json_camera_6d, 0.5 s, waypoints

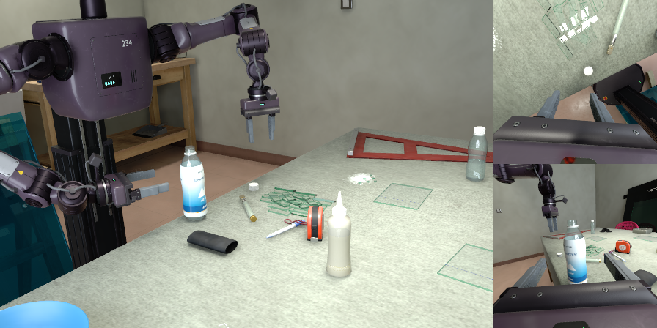R -229 42 1247, 89 -19 42, 45 26 -85, 110. L 46 -83 1498, 6 95 32, -95 15 -28, 56. Camera 552, -5 -95 -32
{"right": {"position": [-0.229, 0.042, 1.247], "rotation": [-0.052, -0.947, -0.318, 0.454, 0.262, -0.852], "gripper": 0.110}, "left": {"position": [0.046, -0.083, 1.498], "rotation": [0.309, 0.284, -0.907, -0.949, 0.148, -0.277], "gripper": 0.056}}

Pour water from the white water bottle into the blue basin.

{"right": {"position": [-0.230, 0.044, 1.247], "rotation": [-0.052, -0.947, -0.318, 0.454, 0.261, -0.852], "gripper": 0.110}, "left": {"position": [0.046, -0.083, 1.498], "rotation": [0.309, 0.284, -0.907, -0.949, 0.148, -0.277], "gripper": 0.056}}
